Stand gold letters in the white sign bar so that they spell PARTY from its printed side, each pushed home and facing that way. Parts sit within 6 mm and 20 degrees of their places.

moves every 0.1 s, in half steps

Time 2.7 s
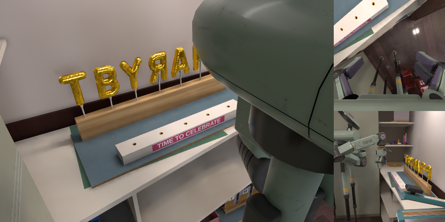C532 R566582407498600502600502500120e625552344

hold
R500494500
R500480500e500482500
R500466500e500464500
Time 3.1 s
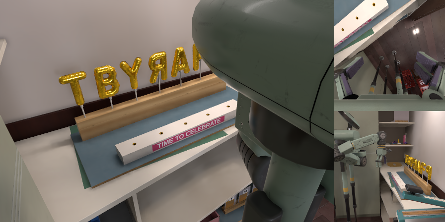C532 R566579408498600502600502500120e625551344

R500460500e500456500
R500468500e500466500
R500480500e500480500
hold
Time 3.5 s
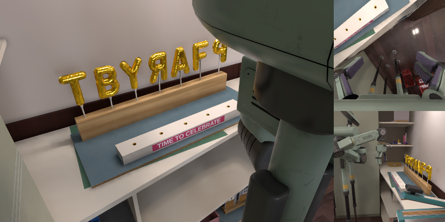C532 R566574407498600502600502500120e625544344

R500500500
hold
hold
R499496511502504496484
R499490524504510493468
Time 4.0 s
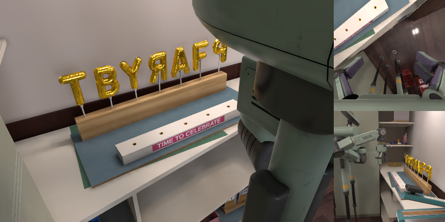C532 R566573408499600502600501499120e625543345

R497482547507520490500e483468534
R497476568510530485460e480472559
R497476583514536480464e474478579
R496478589517540479460e473492591
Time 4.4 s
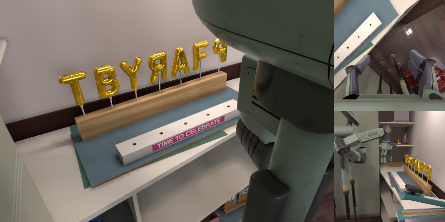C532 R565569421510599508598492480091e620537356

R495480591521540481465e471502590
R496482594523540480468e464502590
R496486594523540480500e459498582
R496488594525540481500e456494574
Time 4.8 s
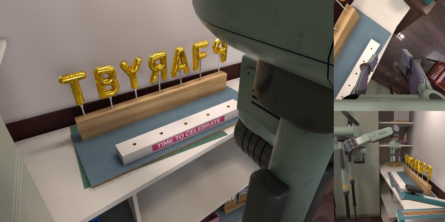C532 R564565440526595517586485452054e613537374

R495492596529540481500e456498570
R495494596531538482500e454494562
R496496594532536485500
R497496592532534485500
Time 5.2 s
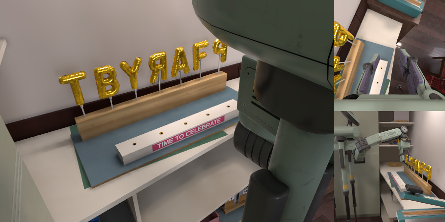C532 R562564459542587526568488427050e602535387

R496498581529530487500
R497498565525524490500
R499498547520516492500
R499500529513508495500
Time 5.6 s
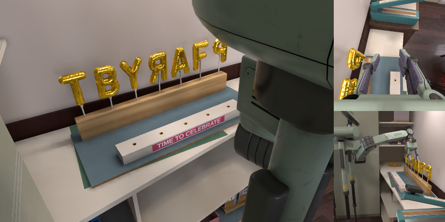C532 R561564472553579531554497416050e594533394

R500500513507504499500
hold
hold
hold
hold
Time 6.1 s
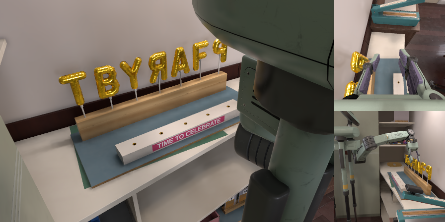C532 R561564475554577533551500414050e593533395

R496502509501500498500
R487504522
R473506545502500496500
R465508561502500496500
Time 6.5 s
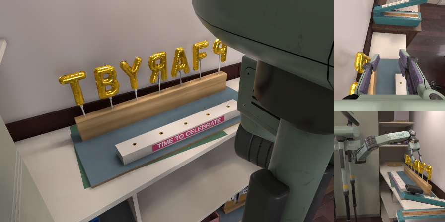C532 R558564480555577533551500414050e589534398

R456510574503500495500
R452512579504500496500
R455510572504498496500
R464508558504498496500
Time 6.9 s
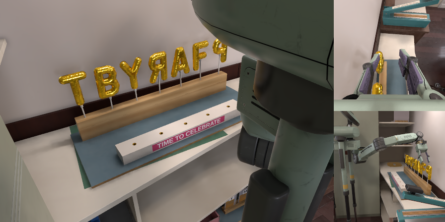C532 R549566495558574534551500414050e574536408

R478504540
R486502524504500497500
R495500511
R498500504
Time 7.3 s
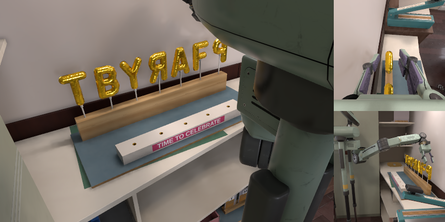C532 R545567500559573535551500414050e567537411

hold
hold
R504512502
R509528504500500500495
R515548510
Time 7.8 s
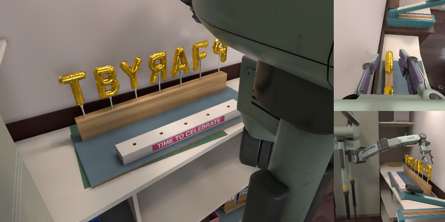C532 R546569501559572535551500414049e568538412

R517560511500500500493
R518556509
R514546507
R509530504
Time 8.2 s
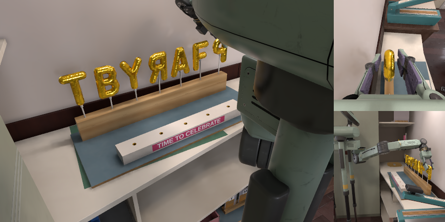C532 R549580503559572535551500414042e571544413

R505520503500500500472
R504510502
hold
hold
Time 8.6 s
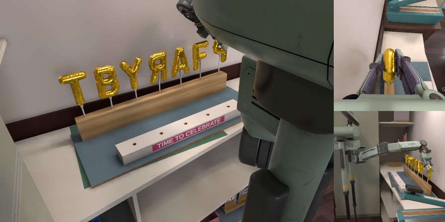C532 R550583503559572535551500414024e572545413

hold
hold
R500498500
R500486500
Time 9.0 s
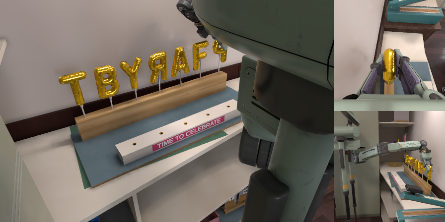C532 R550583503559572535551500414024e572545413

R500470500
R500446500
R500432496
R512440477
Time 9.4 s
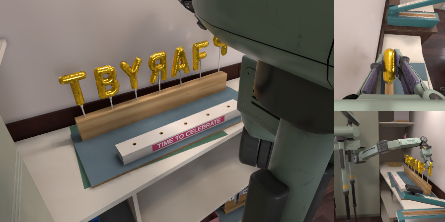C532 R550573503559572535551500414024e570540412

R520462456500498500500
R519484436500488500500e571484457
R502498423498474499500
R474506422498456499500
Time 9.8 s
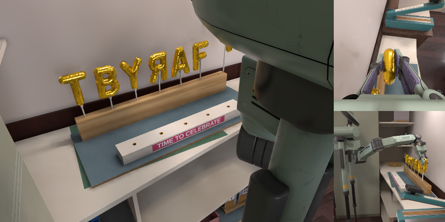C532 R553568491556572542559501419024e583536403

R448510429497444501500
R428512438497436501500
R422512446497434501500
R418510450497432501500
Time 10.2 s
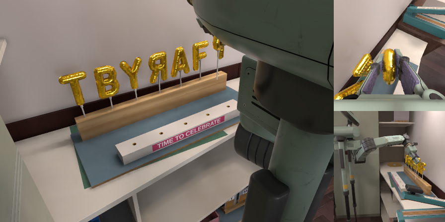C532 R540570477534572561587500451024e596536394

R415510451497432501500
R411510449499430502500
R413510450499432502500
R413510450499432502500
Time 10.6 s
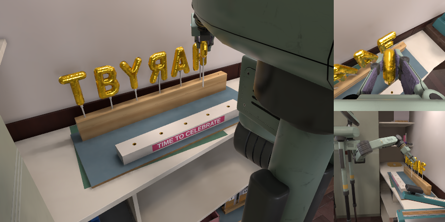C532 R525572468506572569600500491024e604542390

R412512447500430500500
R413512446499430502500
R411510445499428502500
R413508446499430502500
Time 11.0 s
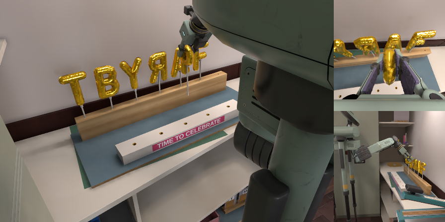C532 R506574455469573562589499545024e608552390

R414510444500432500500
R413510441499430502500
R415510442499430502500
R418510441499430502500
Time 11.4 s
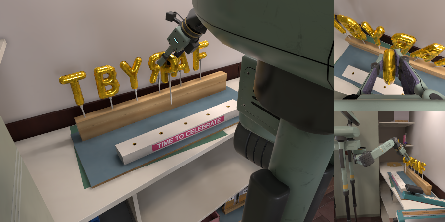C532 R489576442444573540558499581024e605562395

R416510440500432500500
R417510438500432500500
R418510439498432499500
R424510438497430501500
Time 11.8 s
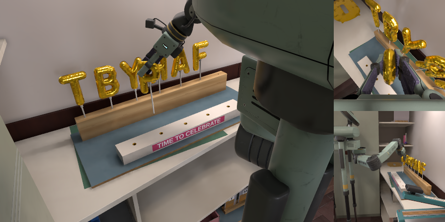C532 R474578431433573514519499598024e595570406

R426510437499432502500
R431510432500434500500
R435510428500436500500
R458510428500448500500
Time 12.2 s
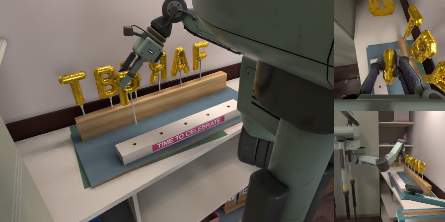C532 R458580415436573476466500594024e578576416

R478508427500460500500
R506508429500478500500
R522510437
R524514456
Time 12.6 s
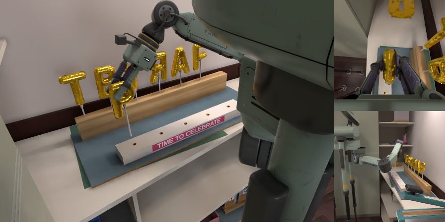C532 R458582401441573465449500586024e575578417

R514514476
R506510492
hold
hold
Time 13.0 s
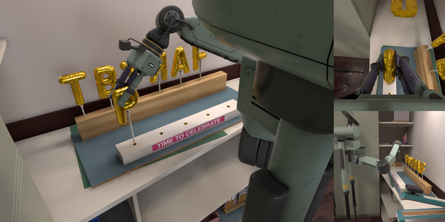C532 R460584398441573465449500586024e577580416

hold
R499502502
R500504504
R500508504
R501510503
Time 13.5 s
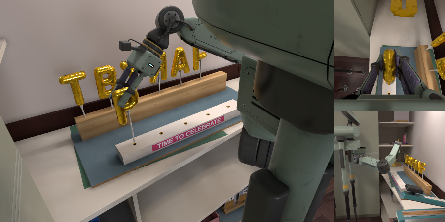C532 R460585398441573465449500586024e577581416

R502512501
R500512500
R500512500
R500512500
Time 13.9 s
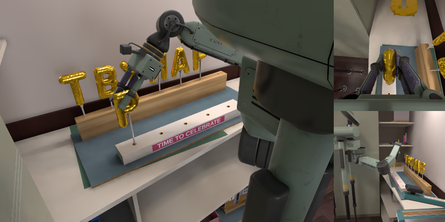C532 R460587398441573465449500586024e578582415

R502514501
R500512500
R500510500
R500512500
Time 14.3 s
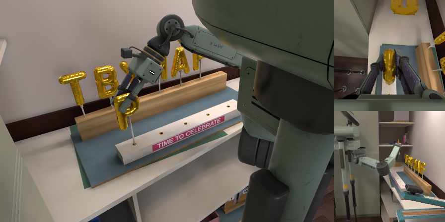C532 R460590398441573465449500586024e578584415

R500512500
R502512501
R500512500
R500512500
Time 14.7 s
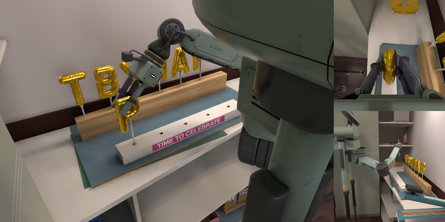C532 R460592398441572465449500586024e579586414

R500512500
R500512500
R500512500e501514498
R499516502
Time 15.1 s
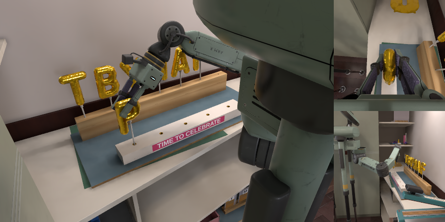C532 R460594398440572465449500586024e579587414

R499518502
R499502502
hold
hold
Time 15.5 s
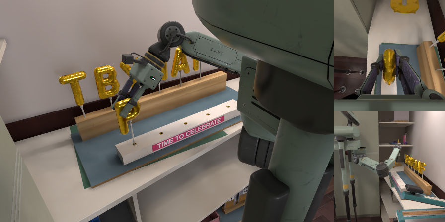C532 R460594398441572464449500586024e578587414

hold
hold
hold
R500500500
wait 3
R500500500500500500513
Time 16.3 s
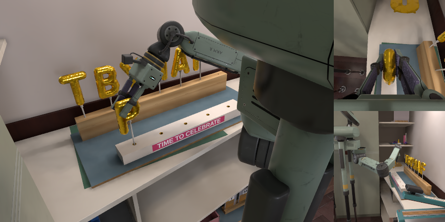C532 R460594398441572465449500586024e578587414

hold
hold
hold
R500500500500500500503
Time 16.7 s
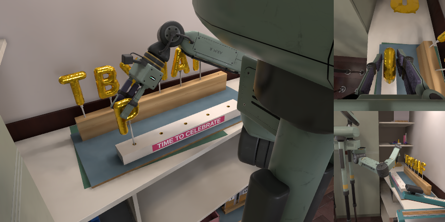C532 R460594398441572465449500586037e578587414

R500490500
R502476501500500500505
R502450501
R499426502501500498506
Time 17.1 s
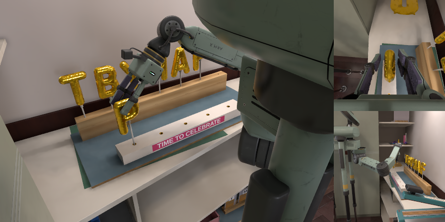C532 R460589399441572465449500586044e578584415

R483414512
R467420526
R446436545
R430456559
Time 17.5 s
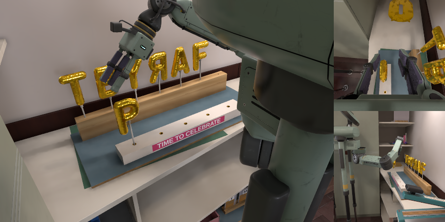C532 R454572403441573465449500586048e569572419

R420472567502500501500
R419484569503500499503
R418490571
R420494567
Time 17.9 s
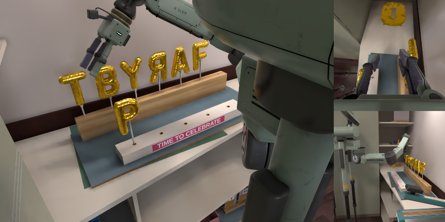C532 R437568417442574465448501585051e550565423

R430498559
R442500549
R460502536
R476502522
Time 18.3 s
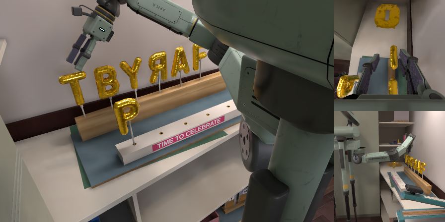C532 R425567427442574465448501586051e537562423

R488502510
R496500504
hold
hold
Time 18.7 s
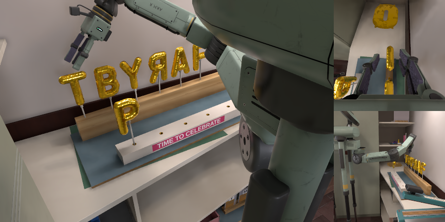C532 R423567428442574465449500586051e535562423

R496514498501500498497
R493528496501500498493
R486546493500500500500
R482556491499500502495
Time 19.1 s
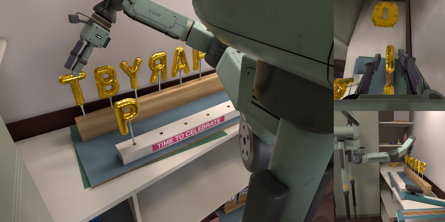C532 R421574427442574466449500586043e535564423

R482558491
R486546493
R491532496
R495520497
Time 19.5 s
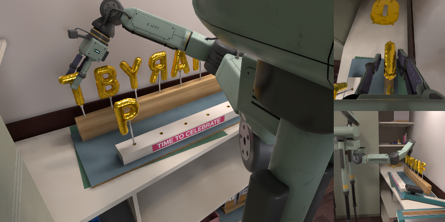C532 R418583426442574465449500586042e535570423

hold
hold
hold
R500500500500502500472
hold
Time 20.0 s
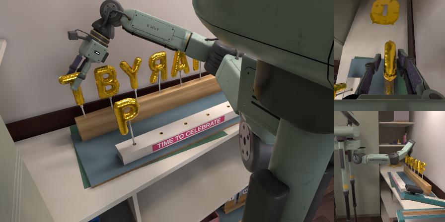C532 R418583426442574466449500586042e535571423

hold
hold
hold
hold
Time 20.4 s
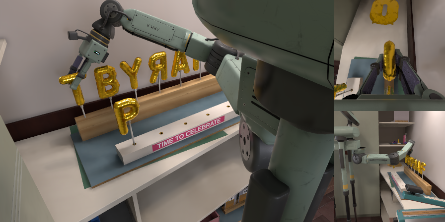C532 R418583426442574466449500586024e535571423

hold
hold
R500492500
R500478500
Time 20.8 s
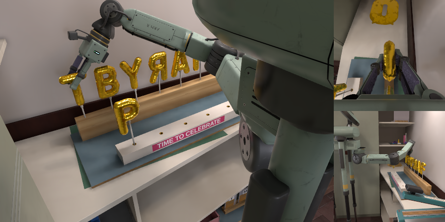C532 R418583426442574466449500586024e535570423

R500456500
R501436498
R509436487
R520454463
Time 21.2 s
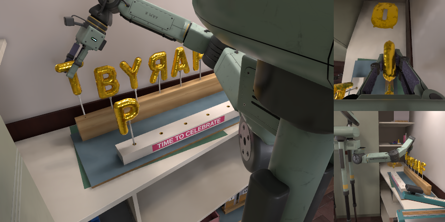C532 R419572425442574466449500586024e534564423

R545478449
R572496449
R597506470
R610512499498498499500
